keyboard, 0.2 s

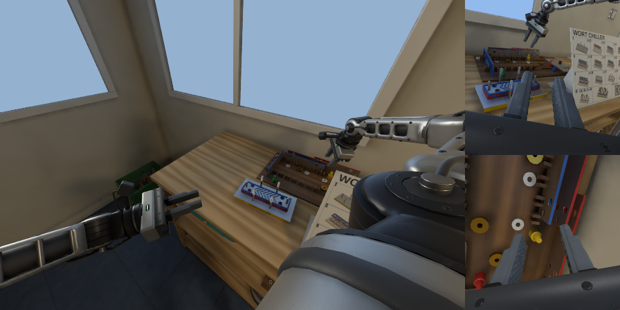R 431 422 544, 5 94 35, 12 -35 93, 42. L -96 329 257, 92 0 39, 39 0 -92, 25. Base. Camera 1329, 0 59 81, 100 0 0

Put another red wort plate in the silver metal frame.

R> d30 r1 w11 i2 e15 l1
